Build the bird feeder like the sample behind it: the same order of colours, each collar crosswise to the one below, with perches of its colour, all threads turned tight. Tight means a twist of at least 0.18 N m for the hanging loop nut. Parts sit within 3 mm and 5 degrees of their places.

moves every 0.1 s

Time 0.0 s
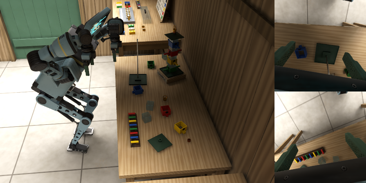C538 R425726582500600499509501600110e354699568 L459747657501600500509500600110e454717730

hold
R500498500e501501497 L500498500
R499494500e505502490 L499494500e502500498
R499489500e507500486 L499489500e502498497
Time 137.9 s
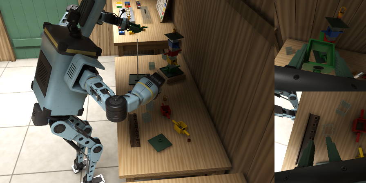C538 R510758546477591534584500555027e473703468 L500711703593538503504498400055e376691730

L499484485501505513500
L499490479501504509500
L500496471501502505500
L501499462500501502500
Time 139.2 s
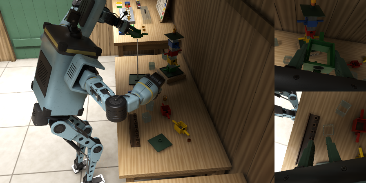C538 R510758546478591534584500555027e473703468 L500708672587548499499500400055e393677722

L501510500
L501522501
L501536502
L500548502
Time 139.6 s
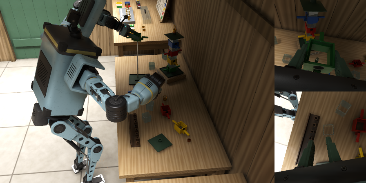C538 R510758546478591534584500555027e472703468 L500718672587548499499500400055e394682723

L500554501
L500555500
L500555500
L500555500e508535500
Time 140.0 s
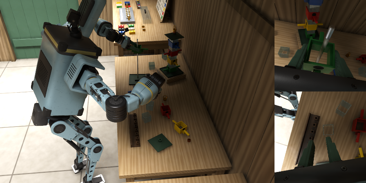C538 R510758546478591534584500555027e472703468 L500742672587548499499500400055e398698725

L500555500
L500555500
L500555500
L500554500
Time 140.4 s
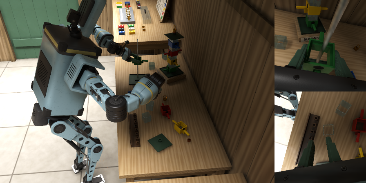C538 R510758546478591534584500555027e472703468 L500766672588548499498500400055e400715724

L500554501
L500553501
L500543500
L499530500
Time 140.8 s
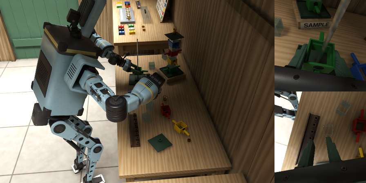C538 R510758546478591534584500555027e472703468 L500789672588548498498500400055e400731721

L499516500
hold
hold
hold
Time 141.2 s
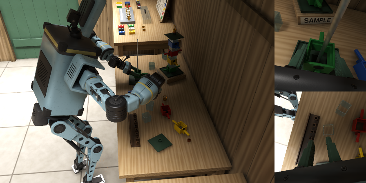C538 R510758546478591534584500555027e472703468 L500793672588548498498500400055e400733720

L501506499e503501498
L500513499
L500514499
L500511500
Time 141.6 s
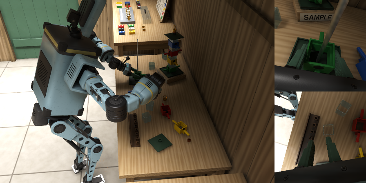C538 R510758546477591534584500555027e473703468 L500797672588548498498500400055e401736719

L500509500
L500509500
L501507500
hold
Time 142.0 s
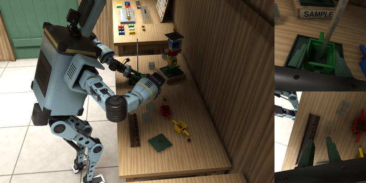C538 R509758546478591534584500555027e473703468 L500800672588548499498500400055e401738718

hold
R502510504504502503540 L500502500500500500525
R504520507510504507540
R506532511517507511537 L498496500
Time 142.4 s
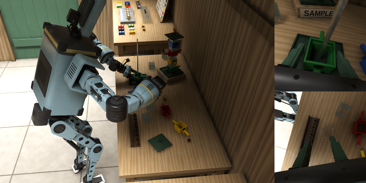C538 R510763547474587541585500553050e473704468 L500801672588548499498501400078e401738718

R509540513522509512500 L493489500
R509544511521509510500 L483485500
R508543508516507507500 L474481500
R504536505509504504500 L471476500500499501500
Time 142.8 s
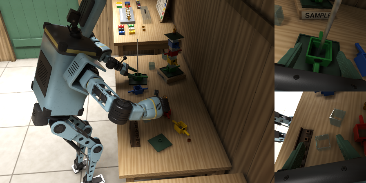C538 R514781552469567567591500542072e477710471 L493794672588548499498500400080e395734722

R501526502 L474470501500499502500
R500514501501501500500 L483462501500498503500
R500504500 L492455500500496504500
L497451500500496505500e506462506
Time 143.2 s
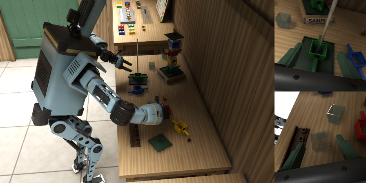C538 R514789552469564570591500540072e479714473 L485778672586552502502500400080e391724727

L499449501499496505500e506459504
L500449501499496505500
L500449500500496505500
L499449500500495506500
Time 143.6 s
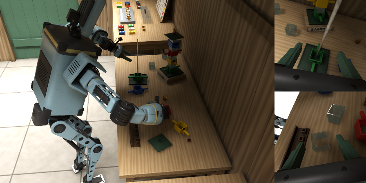C538 R514789552469564570591500540072e479714473 L485755673581558507509500400080e393706728

L499448500499495506500
L499448500499496505500
L499449500499496505500
Re500501500 L498449501499495506500e500462492
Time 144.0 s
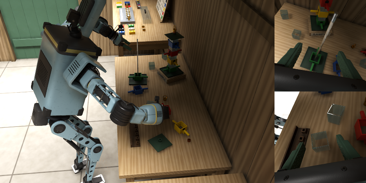C538 R514789552469564570591500540072e479714473 L484732673576564512516500401080e393690726

L497448501499495506500e498463491
L493449504499495506500e494469492
L488452507498495506500e490472492
L481456512498494507500e483478497
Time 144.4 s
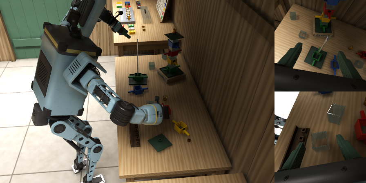C538 R514789552469564570591500540072e479714472 L481710675568571516523500403080e391675722

L473460518498494507500e478484499
L466470523498494507500e471492503
L460479526498494506500e466499506
L457488528498494506500e462505508
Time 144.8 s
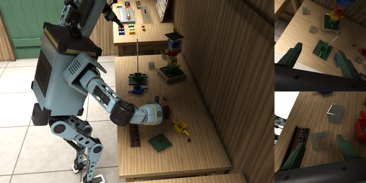C538 R514789552469564570591500540072e479714472 L467696684559578520532500405080e378672723

L456494529498495506500e462511508
L455499529498495506500e464521510
L454500529498495505500
L455502530498495505500
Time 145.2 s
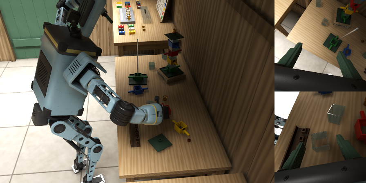C538 R514788552469564570591500540072e479714472 L447694697551583521539500408080e361679727

L455502530498495505500
L455501529498495505500
L455501529498495505500
L458501527498496505500
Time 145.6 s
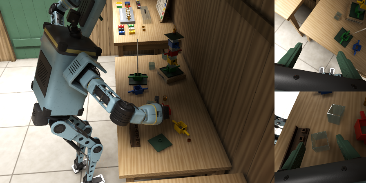C538 R514788552469564570591500540072e479714472 L427694710543587522546499411080e345689727

L463501523499496505500
L475503516499497504500
L487504509499498502500
L495503504
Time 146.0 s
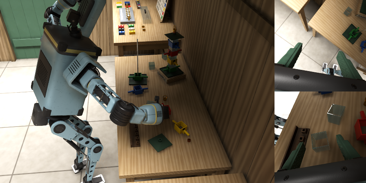C538 R514788552469564570591500540072e479714472 L415695718538590521549500413080e337694726

hold
hold
R498507504
R495515507
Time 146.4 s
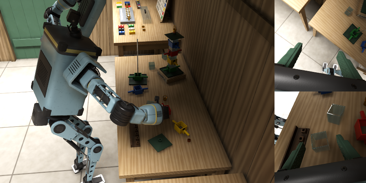C538 R514790553469564570591500540072e479715473 L415696718538590522550500413080e337694726

R492522510500499501500
R492524511e508510508
R493524511e507510508
R495519510
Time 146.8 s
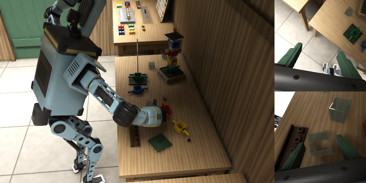C538 R510799558468564570591500541072e482720476 L415695718538590522550500413080e337694726

R496515506
R498508503
R499503501
hold
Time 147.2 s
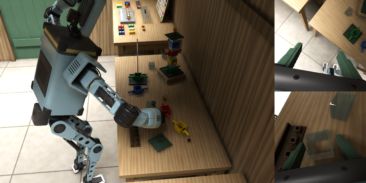C538 R509804559468564570591500541072e483722477 L415696718538590522550500413080e337694726

hold
R500500500500500500469
hold
hold
hold
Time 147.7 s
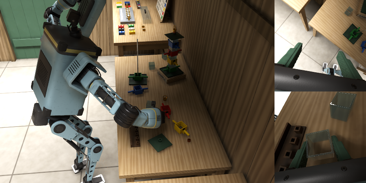C538 R509804559468564570591500541048e483722477 L415696718538590522550500413080e337694726

hold
hold
R500498500
R500489500500500500490
R500477501
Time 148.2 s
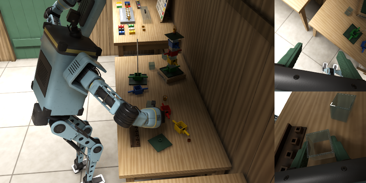C538 R509802560468564570591500541048e482721477 L415696718538590522550500413080e337694726

R500464504
R498455509500501500500
R497453518500503500500
R496454526500504500500
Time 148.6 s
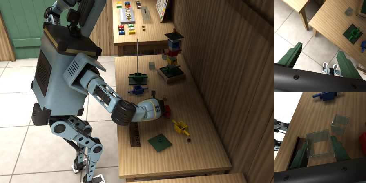C538 R509784564470564571592500539048e480714473 L415696718538590522550500413080e337694726

R496455530500504500500
R497456531500504500500
R496456531500505500500
R496456531500505501500
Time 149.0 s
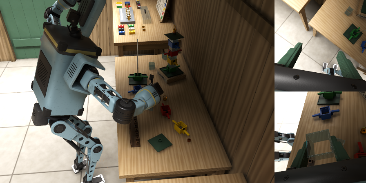C538 R507764578475565572595500533048e481712474 L415696718538590522550500413080e337694726

R496456530500505501500
R496457531500505500500
R497457532500505500500e518500517
R496458533500504500500
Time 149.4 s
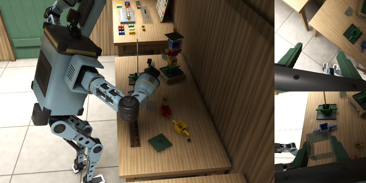C538 R506744592481564574597500525048e487713480 L415696718538590522550500413080e337694726

R496460535500505500500
R496463537500505500500
R495465540500505500500
R495467543500505500500
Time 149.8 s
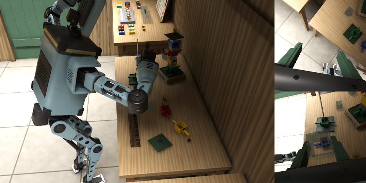C538 R504727608486565575598500519048e499713494 L415696718538590522550500413080e337694726

R495471545500506500500e525489546
R495474547500506500500e522486548
R494477548501505500500e518487550
R494480550501505500500e514486552
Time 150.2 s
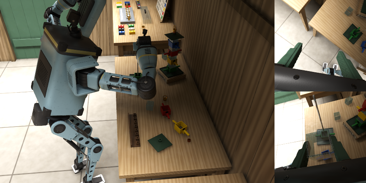C538 R502716629492564576599500511048e509707516 L415695718538590522550500413080e337694726

R494484550500505500500
R494486550500505500500
R494490550500504500500
R494493549500504500500
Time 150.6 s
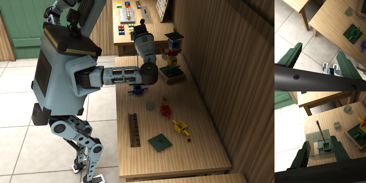C538 R500709652497565576600500504048e512702539 L415696718538590522550500413080e337694726

R495495547501504500500
R495498544501503500500
R496500537
R497501527500501500500
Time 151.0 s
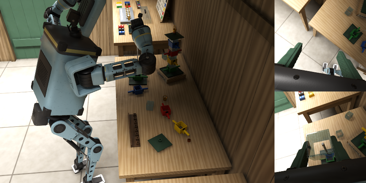C538 R497708671500565576600500500048e510699558 L415696718538590522550500413080e337694726

R499501514
hold
hold
hold
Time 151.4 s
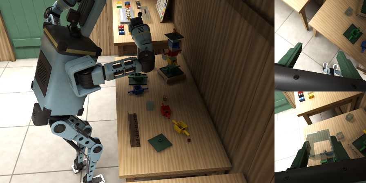C538 R497708675501565576600500499048e509698561 L415696718538590522550500413080e337694726

hold
hold
R501509500501500500500
R502521500e503509493
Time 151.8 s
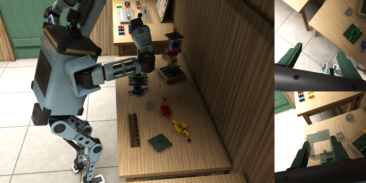C538 R497711675500564577600500499048e509699561 L415696718538590522550500413080e337694726

R502534500501501500500e503516494
R502543500e502523495
R501549500
R500551500
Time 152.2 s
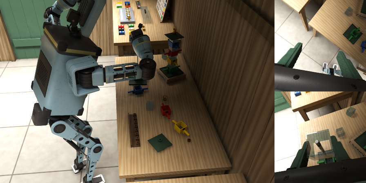C538 R498731675501563577600500499048e510709558 L415696718538590522550500413080e337694726

R500551500
R501550500
R501551500
R501551500e496524498
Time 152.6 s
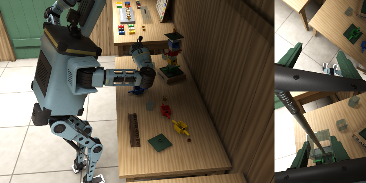C538 R498753675501564577600500499048e509722556 L415696718538590522550500413080e337694726

R501550500
R501550500
R500550500
R500547500
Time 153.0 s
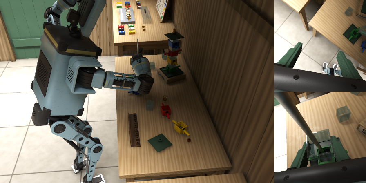C538 R498775675501564577600500499048e506733556 L415696718538590522550500413080e337694726

R500537500e494517502
R500525500e496510502
R500512500e497505501
hold
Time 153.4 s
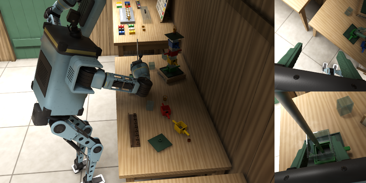C538 R498785675501563577600500499048e504739556 L415695718538590522550500413080e337694726

hold
hold
R499507500
R498513499
R498514499
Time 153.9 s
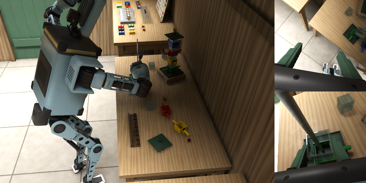C538 R497788675501564577600500499048e503741556 L415696718538590522550500413080e337694726

R500511499
R501510500
R500509501
R499506501
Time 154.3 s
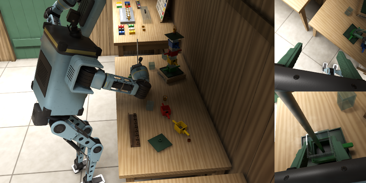C538 R497792675501564577600500499048e502743556 L415696718538590522550500413080e337694726

R500502500
hold
hold
R500500499
R500499498499500500525
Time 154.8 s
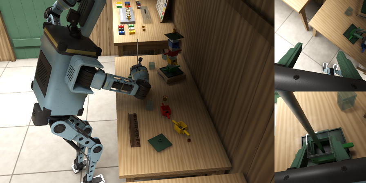C538 R497792674501563578600500499048e502743556 L415696718538590522550500413080e337694726

hold
hold
hold
R500499499
